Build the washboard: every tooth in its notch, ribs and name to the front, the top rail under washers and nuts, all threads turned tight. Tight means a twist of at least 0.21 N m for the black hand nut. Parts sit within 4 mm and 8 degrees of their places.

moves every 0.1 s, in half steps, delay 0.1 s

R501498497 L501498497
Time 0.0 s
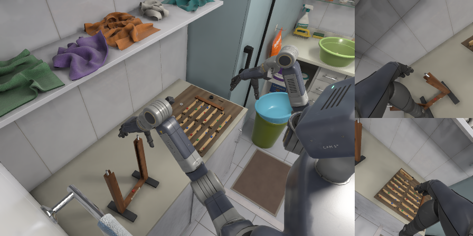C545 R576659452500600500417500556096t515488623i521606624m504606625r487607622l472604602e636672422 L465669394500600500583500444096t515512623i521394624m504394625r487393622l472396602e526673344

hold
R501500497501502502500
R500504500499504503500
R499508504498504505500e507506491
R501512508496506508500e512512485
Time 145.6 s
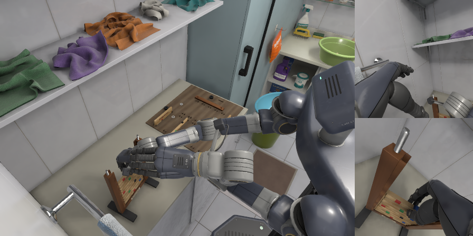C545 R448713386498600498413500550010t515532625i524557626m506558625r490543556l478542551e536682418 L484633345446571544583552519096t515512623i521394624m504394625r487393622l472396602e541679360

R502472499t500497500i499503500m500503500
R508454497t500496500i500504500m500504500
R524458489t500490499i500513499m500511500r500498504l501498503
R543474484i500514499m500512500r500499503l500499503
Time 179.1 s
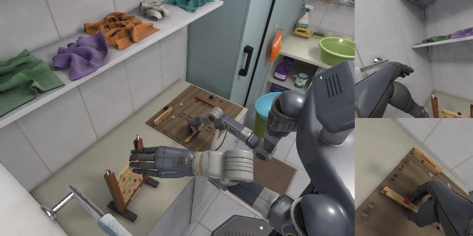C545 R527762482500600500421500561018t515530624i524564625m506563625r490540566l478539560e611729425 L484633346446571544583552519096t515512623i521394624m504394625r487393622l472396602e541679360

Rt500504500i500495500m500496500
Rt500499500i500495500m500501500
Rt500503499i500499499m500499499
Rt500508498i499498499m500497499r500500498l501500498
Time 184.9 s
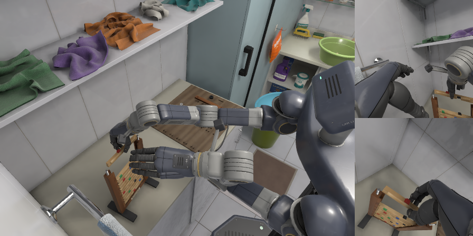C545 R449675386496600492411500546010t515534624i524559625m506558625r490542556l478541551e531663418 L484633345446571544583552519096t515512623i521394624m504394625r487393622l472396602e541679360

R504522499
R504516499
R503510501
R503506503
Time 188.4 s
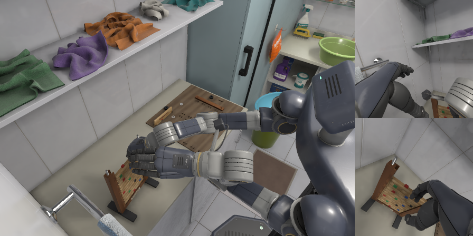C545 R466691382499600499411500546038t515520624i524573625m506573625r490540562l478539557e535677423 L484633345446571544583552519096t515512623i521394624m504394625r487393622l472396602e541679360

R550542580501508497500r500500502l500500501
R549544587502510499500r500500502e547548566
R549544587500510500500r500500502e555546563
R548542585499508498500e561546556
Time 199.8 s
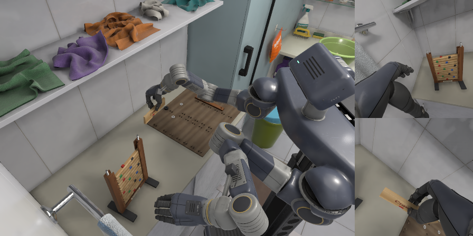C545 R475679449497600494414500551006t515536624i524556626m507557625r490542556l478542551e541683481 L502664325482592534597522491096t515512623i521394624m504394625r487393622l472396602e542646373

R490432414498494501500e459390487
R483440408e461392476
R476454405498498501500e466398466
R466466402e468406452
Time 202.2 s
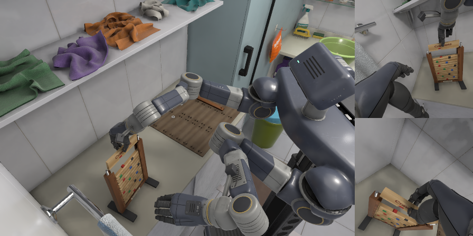C545 R449675386495599491414500550005t515536624i524556626m506557625r490543556l478542551e515643442 L502664325482592534597523491096t515512623i521394624m504394625r487393622l472396602e542646373

R505506502
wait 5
R503498501
hold
hold
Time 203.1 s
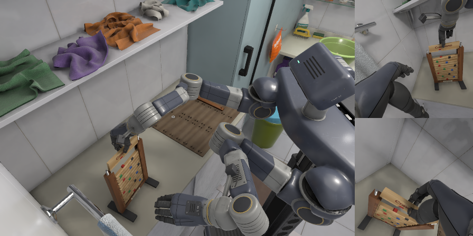C545 R449677387495599491413500550005t515536624i524556626m506557625r490543556l478542551e515644443 L502664325482592534597522491096t515512623i521394624m504394625r487393622l472396602e542646373

hold
R504502499501498497500
R503506497505496496500
R501510497507498495500
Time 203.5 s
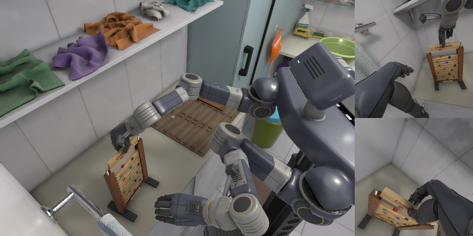C545 R449677387496600492413501549005t515536624i524556626m506557625r490543556l478542551e515645443 L502664325482592534597523491096t515512623i521394624m504394625r487393622l472396602e542646373

R501512497508500497500
R501518497508500497500
R501526497505500496500
R501534497504500499500
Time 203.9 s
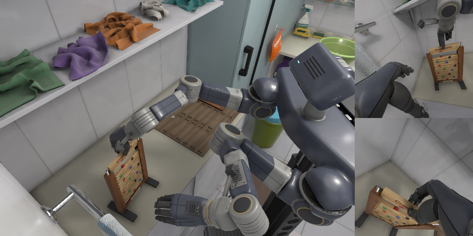C545 R448680386499600497413501549006t515536624i524556626m506557625r490543556l478542551e514645440 L502664325482592534597522491096t515512623i521394624m504394625r487393622l472396602e542646373

R502538499
R504530499500500500500
R504518501
R504508499
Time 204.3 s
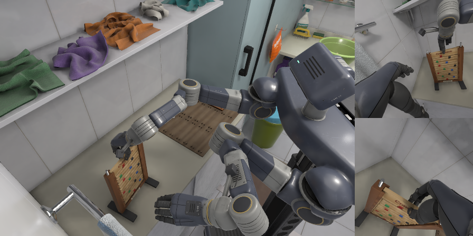C545 R448688386500600498413501549006t515536624i524556626m506557625r490543556l478542551e514649440 L502664325482592534597522491096t515512623i521394624m504394625r487393622l472396602e542646373

Re502494499
R502500499
hold
Rt500508497i499496498m500496498
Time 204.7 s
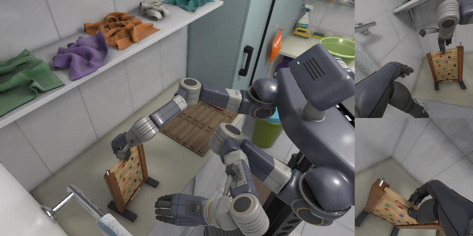C545 R448689386500600498413501549005t515536624i524556626m506557625r490543556l478542551e514649440 L503664325482592534597522491096t515512623i521394624m504394625r487393622l472396602e542647373

Rt500503499i500498499m500499499
R504498499t500499500i500501500m500501500
R504496499t500498500i500502500m500502500
R502490499t500497500i500504500m500503500
R502470499t500496500i500504500m500504500
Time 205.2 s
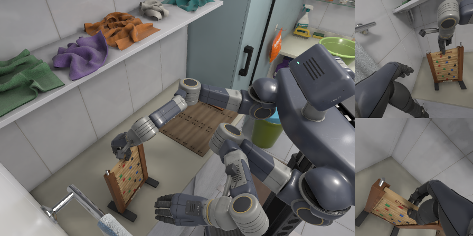C545 R449689386500600498413501549009t514534624i524558626m506558625r490543556l478542551e514649440 L502664325482592534597522491096t515512623i521394624m504394625r487393622l472396602e542647373

R503446501t500489500i500512500m500512500r500498504l500500503
R506430504t501483500i500518500m500518500r500499504l500499503
R510428509500502500500r500498507l501498506
R519448527500506500500l500499503
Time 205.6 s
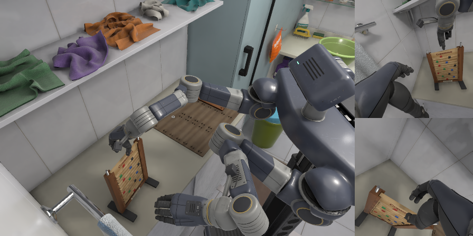C545 R449677386500600498413501549038t515521625i524573626m506573625r490541559l478541554e515644439 L502664325482592534597522491096t515512623i521394624m504394625r487393622l472396602e542647373

R529472549500512500500t500497500r500500504l500500503e510482539
R539490573500518500500r500500502l500500502e514490561
R549498588500522500500r500500502e518500572
R553500593500524500500e526500576
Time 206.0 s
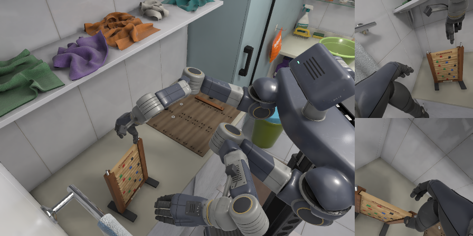C545 R455671399499600498419501558048t515515624i524578626m506578625r490541564l478540558e517640447 L502664325482592534597523491096t515512623i521394624m504394625r487393622l472396602e542646373

R553502593502524499500r500500502l501500501e536482574
R553508591501524497500e541478572
R552518590499524498500
R547528589500524500500l500499501
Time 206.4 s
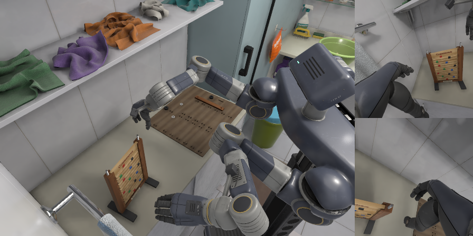C545 R465672417499600498429501570048t515515624i524578626m506578625r490540566l479540559e525637465 L502664325482592534597522491096t515512623i521394624m504394625r487393622l472396602e542646373

R545536588502524499500
R545540588501524497500
R546540585499524498500
R546538585500524500500e553510551
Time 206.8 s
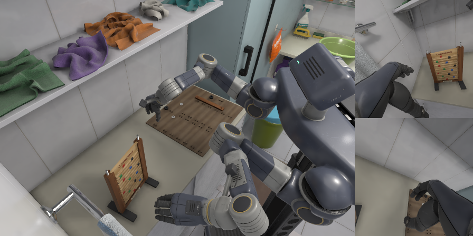C545 R475680437499600498443501582048t515515624i524578626m506578625r490540566l478539560e534643479 L502664325482592534597522491096t515512623i521394624m504394625r487393622l472396602e542646373

R546538585502524499500e558498547
R546540585502524499500e563494545
R545540583500524500500e562490537
R545540583500524500500e565482532
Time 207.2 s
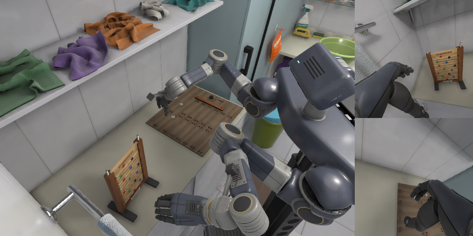C545 R486691459499600499461501592048t515515624i524578626m506578625r490540566l478539560e548644491 L503664325482592534597523491096t515512623i521394624m504394625r487393622l472396602e542646373

R546540585501524497500e566482529
R550540584501524497500e562490524
R551540581500524500500e561504522
R550540580500524500500e561516522
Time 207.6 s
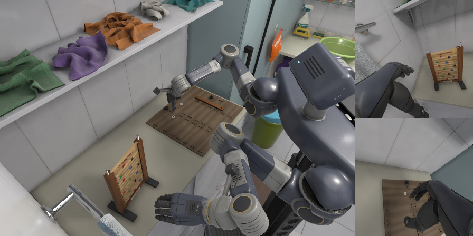C545 R496700478500600499479501598048t515515624i524578626m506578625r490540566l478539560e563641498 L502664325482592534597522491096t515512623i521394624m504394625r487393622l472396602e542646373

R552542579502524499500e558522519
R554542578502524499500e559518515
R556542577500524500500e557520511
R560542576500524500500e558520508
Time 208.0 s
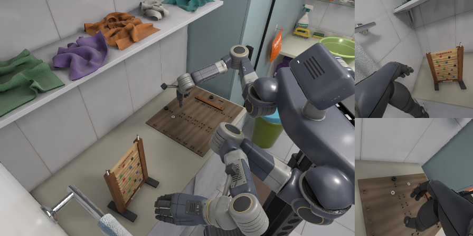C545 R508710496500600499497501600048t515515624i524578626m506578625r490540566l478539560e577645502 L502664325482592534597522491096t515512623i521394624m504394625r487393622l472396602e542646373

R561542574503524501500e555518505
R560544572502524499500
R562542571502524499500
R564544570502524499500
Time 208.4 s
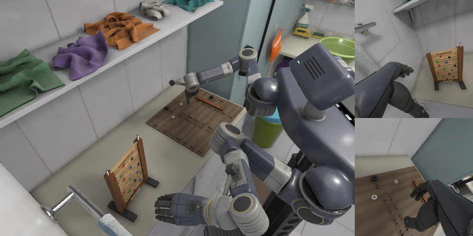C545 R520720513500600499516501599048t515515624i524578626m506578625r490540566l478539560e589650504 L503664325482592534597522491096t515512623i521394624m504394625r487393622l472396602e542647373

R564544570500524500500e542518498
R564544570500524500500e539516496
R566544570502524499500e535522496
R565544568502524499500e528524494
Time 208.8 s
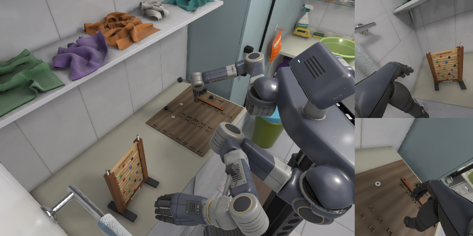C545 R534730529500600499534501594048t515515624i524578626m506578625r490540566l478539560e600654503 L502664325482592534597523491096t515512623i521394624m504394625r487393622l472396602e542646373

R564542570502524499500e526522495
R564542570500524500500e521528494
R565544568500524500500e513528495
R562546565503524501500e507530495
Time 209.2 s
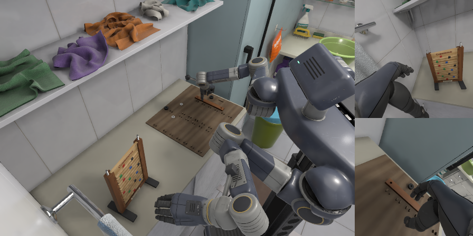C545 R548740545500600499550501586048t515515624i524578626m506578625r490540566l478539560e605660502 L502663325482592534597522491096t515512623i521394624m504394625r487393622l472396602e542647372

R553550557503522501500e497534497
R535552538502512499500e487530500
R519550517502504499500
R508530504
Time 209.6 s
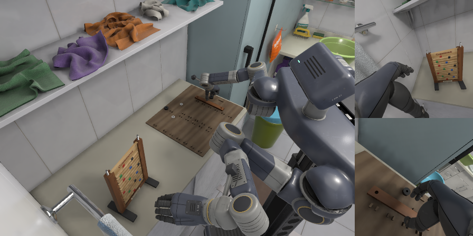C545 R558752556500600500561500579048t515515624i524578626m506578625r490540566l478539560e605666501 L503664325482592534597522491096t515512623i521394624m504394625r487393622l472396602e542646373

hold
R501498497500500500500
hold
R501500497t500504500i500495500m500496500
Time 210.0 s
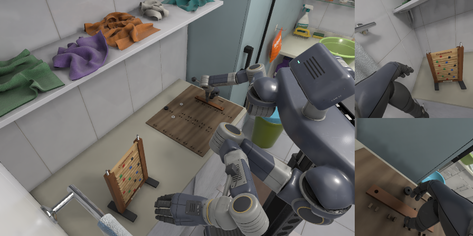C545 R558754556500600500561500579048t515515624i524578626m506578625r490540566l478539560e605669501 L502664325482592534597522491096t515512623i521394624m504394625r487393622l472396602e542646372

R501512497t500505500
R501526496t500505500i500494500m500496500
R501530496t500505500i500494500m500496500
R501526497t500504500i500494500m500496500
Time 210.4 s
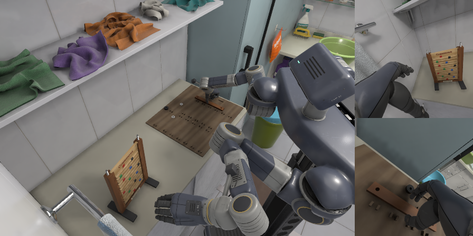C545 R558759556500600500561500579038t515520625i524572626m506574625r490540566l478539560e604671501 L502664325482592534597522491096t515512623i521394624m504394625r487393622l472396602e542647372

R502518499t500504500i500494500m500496501
R501514497t500504500i500494500m500496501
Rt500505500i500494500m500495500
Rt500505500i500498500m500494500
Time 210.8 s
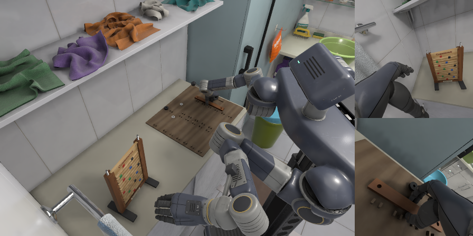C545 R558763556500600500561500579028t515524625i524565626m506569626r490540566l478539560e603674500 L502664325482592534597522491096t515512623i521394624m504394625r487393622l472396602e542647372

Rt500500499m500494500
Rm500497499
Rt500509498i499494498r500500499l501500499
Rt501517497i499491498m500496498r500500497l501500497
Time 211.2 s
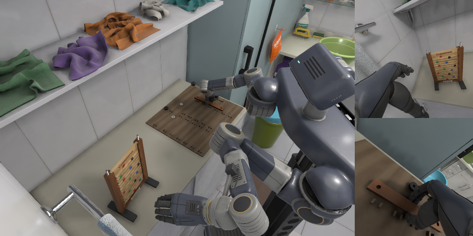C545 R558763556500600500561500579026t515523624i524565626m506564626r490540566l478539560e603674500 L502664325482592534597522491096t515512623i521394624m504394625r487393622l472396602e542647373

Rt502521495i498489497m500493497
Rr500500497l501500497
Rr500500497l501500497
Rr500500497
